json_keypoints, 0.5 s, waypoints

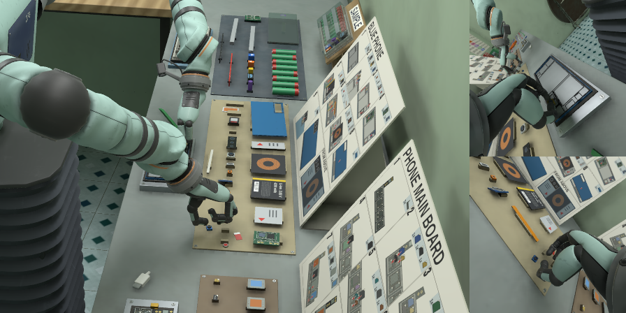R 490 -216 19, 0 0 -100, 98 21 0, 5, tips 15 27 90, 15 53 91, 5 37 62. L 417 57 25, -1 0 -100, 0 100 0, 2, tips 15 -28 90, 16 -49 91, 5 -38 52. Base. Camera 530 -1356 853, -1 86 -52, 100 4 5
{"right": {"points": [489.9, -215.4, 139.1, 477.9, -218.5, 19.1, 502.8, -213.1, 19.2], "thumb": [14.6, 26.6, 90.4], "index": [15.1, 52.7, 91.1], "middle": [5.1, 36.5, 62.4]}, "left": {"points": [417.1, 57.9, 144.6, 416.5, 68.5, 24.5, 416.5, 46.3, 24.6], "thumb": [15.4, -28.3, 90.1], "index": [15.6, -48.6, 91.5], "middle": [5.3, -37.7, 52.4]}, "base": [0.0, 0.0, 0.000]}

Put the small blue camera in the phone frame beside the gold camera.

{"right": {"points": [487.7, -209.4, 134.5, 475.7, -212.8, 14.5, 500.5, -206.8, 14.5], "thumb": [14.9, 26.4, 90.4], "index": [15.0, 52.9, 91.2], "middle": [5.0, 36.7, 61.8]}, "left": {"points": [412.7, 57.5, 141.1, 415.3, 66.5, 21.1, 415.1, 46.5, 21.2], "thumb": [16.1, -33.2, 88.0], "index": [16.0, -44.8, 89.6], "middle": [5.3, -37.7, 52.3]}, "base": [0.0, -0.1, -0.001]}
